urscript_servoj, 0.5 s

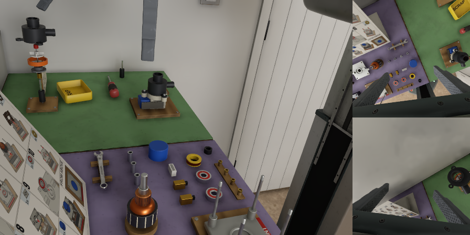R joints 54 44 -35 94 69 -72 -110, 772 -272 368, 55 45 -70, -40 -60 -70, 128. L joints 94 9 -98 102 92 -82 77, 524 -58 296, 0 0 -100, -26 -96 0, 128. Torso joints 931. Base. Camera 683 579 484, -31 -82 -48, -95 30 10
servoj([0.9388, 0.7613, -0.6146, 1.6387, 1.2107, -1.2488, -1.9144]) # right
rq_move(0) # right
servoj([1.6327, 0.1655, -1.7164, 1.7768, 1.6023, -1.4257, 1.3378]) # left
rq_move(0) # left
set_torso([0.931])
set_base([0.000, 0.000, 0.0000])

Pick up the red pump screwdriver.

servoj([0.9294, 0.7624, -0.6152, 1.6398, 1.2078, -1.2403, -1.9167]) # right
servoj([1.6257, 0.1662, -1.7213, 1.7774, 1.5945, -1.4215, 1.3385]) # left
set_torso([0.880])
set_base([0.000, 0.000, 0.0003])
